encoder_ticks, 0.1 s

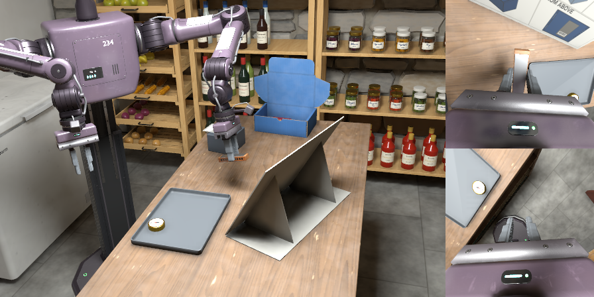R joints 122 43 -123 119 -68 6 -16, 458 -178 1054, 17 0 -99, -2 -100 0, 25. L joints 108 57 -122 107 -62 -8 -6, 512 286 978, 26 3 -97, 58 -81 13, 26. Torso joints 803. Base. Camera 1725 -379 1694, -80 41 -45, 48 87 -6
3441,2537,653,3401,1277,2118,1865,25,3273,2697,660,3267,1340,1954,1981,26,803,0,0,2048

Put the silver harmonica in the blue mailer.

3442,2537,654,3401,1277,2119,1865,25,3294,2837,651,3322,1321,1923,1796,19,802,0,0,2048
